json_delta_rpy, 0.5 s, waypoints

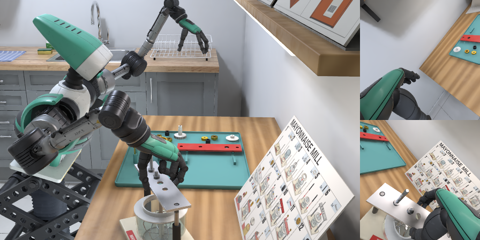R 486 -590 172, -2 2 -100, 91 41 -1, 50, tips 14 13 124, 23 78 125, 6 79 125, -10 43 56, -22 42 51. L 529 395 293, 0 1 -100, -94 34 1, 96, tips 15 12 123, 21 -106 124, 4 -106 125, -13 -107 122, -28 -104 102. Base. Camera 575 -1439 640, -5 94 -35, 100 5 0

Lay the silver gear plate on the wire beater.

{"right": {"position": {"x": 0.0, "y": 1.4, "z": -19.6}, "grip": 0.37, "thumb": {"thumb_x": 1.9, "thumb_y": 29.5, "thumb_z": -6.8}, "index": {"index_x": -0.3, "index_y": -15.4, "index_z": -2.3}, "middle": {"middle_x": -0.7, "middle_y": -14.6, "middle_z": -4.3}, "ring": {"ring_x": -0.1, "ring_y": 0.2, "ring_z": -0.3}, "little": {"little_x": 0.7, "little_y": -0.8, "little_z": 0.8}}, "left": {"position": {"x": -0.4, "y": -0.2, "z": -0.1}, "rotation": {"roll": 0.0, "pitch": -0.2, "yaw": 0.1}}, "base": {"forward": 0.0, "left": 0.1, "turn_left": 0.0}}
